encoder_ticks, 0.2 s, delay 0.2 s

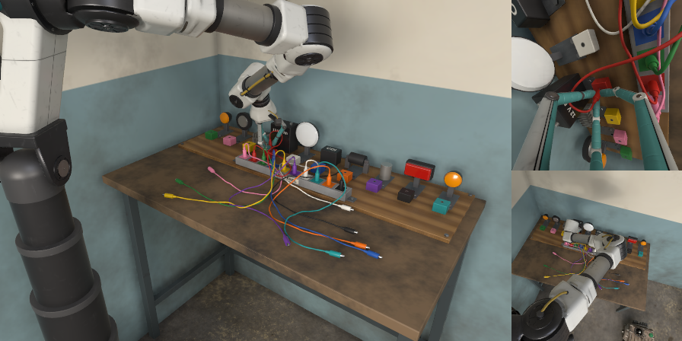R joints 69 54 -105 90 44 -46 -40, 674 -381 61, 45 -10 -89, -16 97 -19, 7, tips 0 -9 197, 10 7 198, -8 3 198. Torso joints 496. Base. Camera -589 -516 608, 88 13 -46, 14 -99 -1
2829,2661,852,3072,2546,1520,1589,7,0,-9,197,10,7,198,-8,3,198,496,0,0,2048

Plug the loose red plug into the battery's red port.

2831,2660,835,3073,2539,1527,1603,21,0,9,190,-17,-11,184,19,-10,185,497,0,0,2048
